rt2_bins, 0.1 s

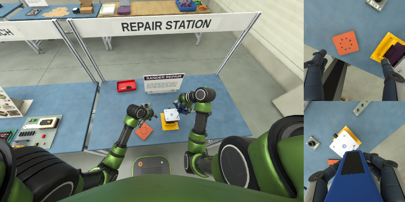R 424 -226 293, -1 -1 -100, -60 -80 1, 35, tips 0 -27 144, 12 25 146, -12 25 146. L 401 3 180, -1 0 -100, 40 -92 0, 126, tips 0 75 146, 12 -74 147, -12 -74 147. Base. Head -4 58. Camera 103 -6 944, 53 -4 -85, -7 -100 0

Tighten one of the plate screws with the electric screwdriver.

0 128 128 128 128 128 128 215 128 128 128 128 128 128 128 128 128 125 134 117 128 128 143 0 128 128 128 128 128 128 128 128 128 128 128 128 128 128
